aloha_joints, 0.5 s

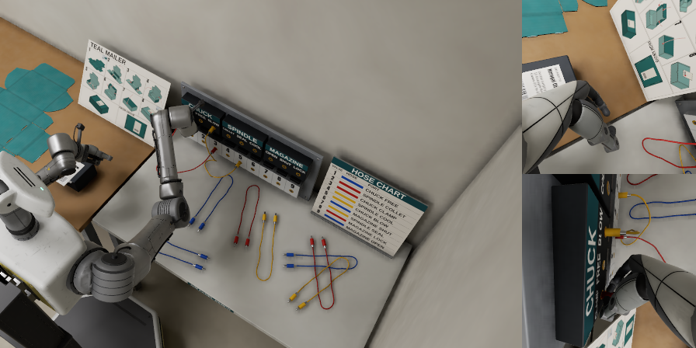R joints 55 -1 -24 71 23 -86 164, 799 73 203, 58 70 -42, -8 -47 -88, 0, tips 18 38 122, 19 60 122, 7 48 68, -11 46 60. L joints 4 27 -18 138 21 -99 139, 510 220 132, 48 -69 -54, -18 -68 71, 11, tips 17 -31 122, 18 -70 123, 7 -47 80, -11 -43 71. Torso joints 773. Base. Camera -155 -722 1715, 49 23 -84, 52 -85 8
[0.068, 0.471, -0.318, 2.417, 0.368, -1.736, 2.431, 0.11, 0.017, -0.031, 0.122, 0.018, -0.070, 0.123, 0.007, -0.047, 0.080, -0.011, -0.043, 0.071, 0.960, -0.013, -0.422, 1.241, 0.398, -1.503, 2.855, 0.00, 0.018, 0.038, 0.122, 0.019, 0.060, 0.122, 0.007, 0.048, 0.068, -0.011, 0.046, 0.060, 0.773, 0.000, 0.000, 0.000]

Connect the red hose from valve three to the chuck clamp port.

[0.072, 0.470, -0.318, 2.409, 0.370, -1.735, 2.430, 0.11, 0.016, -0.031, 0.122, 0.018, -0.070, 0.123, 0.007, -0.047, 0.080, -0.011, -0.043, 0.071, 0.977, -0.012, -0.417, 1.203, 0.403, -1.483, 2.849, 0.00, 0.018, 0.044, 0.119, 0.020, 0.053, 0.119, 0.007, 0.048, 0.068, -0.011, 0.046, 0.060, 0.773, 0.000, 0.000, 0.000]
